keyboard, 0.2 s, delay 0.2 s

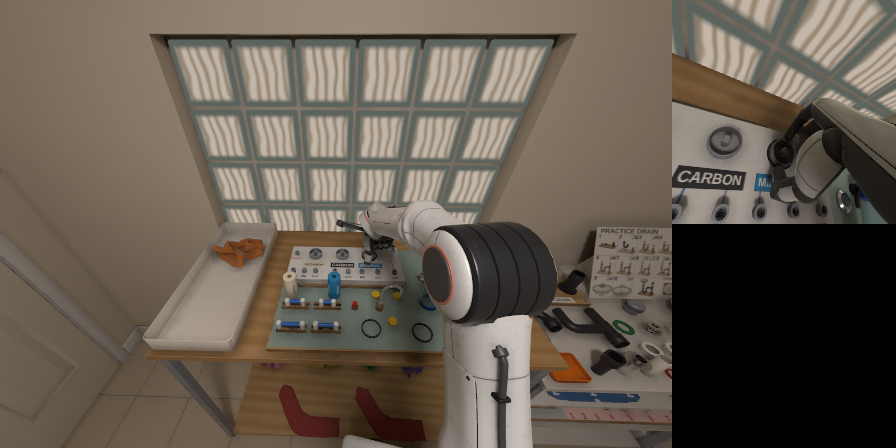R 131 635 679, -5 100 1, 35 1 94, 35, tips 20 28 162, 22 107 165, 9 62 100, -14 58 86, -31 56 78. Base. Camera 697, 0 58 81, 100 0 0

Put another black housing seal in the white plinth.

> d11 r25 s25 e5 thumb 1 0 0 middle 0 0 1 ring 0 0 2 little 0 1 2
